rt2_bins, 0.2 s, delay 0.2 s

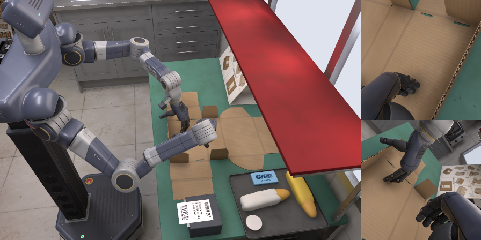R 599 -169 126, 24 9 -97, 5 99 10, 41, tips 15 19 125, 21 75 126, 4 74 125, -12 75 122, -27 77 109. L 478 13 43, -41 23 -88, -77 43 47, 96, tips 16 11 123, 20 -107 123, 4 -103 125, -12 -106 122, -28 -105 102. Base. Camera 424 -879 982, 7 69 -72, 99 -12 -1

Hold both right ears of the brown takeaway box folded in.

0 135 126 128 124 128 129 153 128 128 128 129 129 128 128 127 128 128 128 128 128 128 128 128 128 128 128 128 128 0 128 128 128 128 130 129 128 128 128 128 128 128 128 128 128 128 128 128
